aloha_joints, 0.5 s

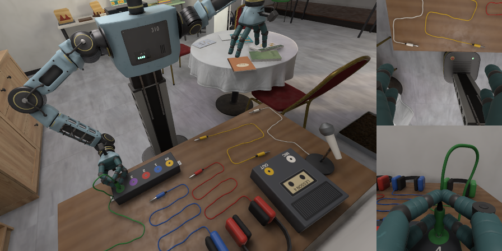R joints 37 71 -105 106 106 76 53, 445 -341 99, 100 -1 3, -1 -100 3, 0, tips 19 -2 130, 19 7 131, -19 12 130, -19 -12 130. L joints 145 62 -122 109 119 -99 133, 405 282 399, 0 0 -100, 0 -100 0, 112, tips 19 66 131, 19 -66 131, -19 -66 131, -19 66 131. Torso joints 733. Base. Camera 883 -234 661, -65 32 -69, 51 86 -9
[2.537, 1.076, -2.134, 1.906, 2.069, -1.733, 2.317, 1.00, 0.019, 0.066, 0.131, 0.019, -0.066, 0.131, -0.019, -0.066, 0.131, -0.019, 0.066, 0.131, 0.638, 1.238, -1.828, 1.845, 1.854, 1.324, 0.920, 0.00, 0.019, -0.002, 0.130, 0.019, 0.007, 0.131, -0.019, 0.012, 0.130, -0.019, -0.012, 0.130, 0.733, 0.000, 0.000, 0.000]

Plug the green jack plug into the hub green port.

[2.532, 1.061, -2.132, 1.890, 2.074, -1.734, 2.312, 1.00, 0.019, 0.066, 0.131, 0.019, -0.066, 0.131, -0.019, -0.066, 0.131, -0.019, 0.066, 0.131, 0.637, 1.169, -1.856, 1.748, 1.861, 1.338, 0.964, 0.00, 0.019, 0.025, 0.110, 0.019, -0.033, 0.096, -0.019, -0.028, 0.100, -0.019, 0.028, 0.100, 0.731, 0.000, 0.000, 0.000]
